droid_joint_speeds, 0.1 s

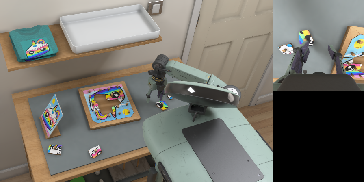R joints 78 106 -80 118 -72 91 39, 623 -121 76, 0 0 -100, -3 100 0, 60. Torso joints 583. Base. Camera -505 615 1463, 62 -34 -71, -40 -91 9

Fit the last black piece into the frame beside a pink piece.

[0.29, -0.08, -0.04, -0.06, -0.09, 0.02, -0.36, 0.50, 0.000, 0.000, 0.000, 0.00]
